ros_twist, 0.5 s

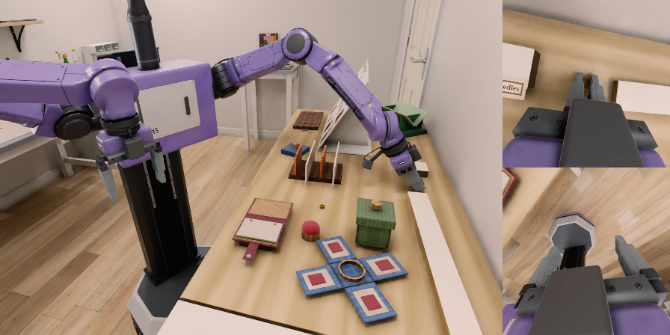R 368 -210 977, 0 0 -100, 0 -100 0, 94. L 686 460 819, 49 29 -82, 51 -86 0, 13. Base. Camera 961 -382 1303, -68 56 -47, 66 75 -5

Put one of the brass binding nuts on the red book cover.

right_twist: {linear: {x: 0.000, y: 0.000, z: 0.000}, angular: {x: 0.00, y: 0.00, z: 0.00}}
right_gripper: {position: 0.094}
left_twist: {linear: {x: 0.001, y: 0.000, z: 0.056}, angular: {x: 0.00, y: 0.00, z: 0.00}}
left_gripper: {position: 0.009}
cmd_vel: {linear: {x: 0.000, y: 0.000}, angular: {z: 0.000}}
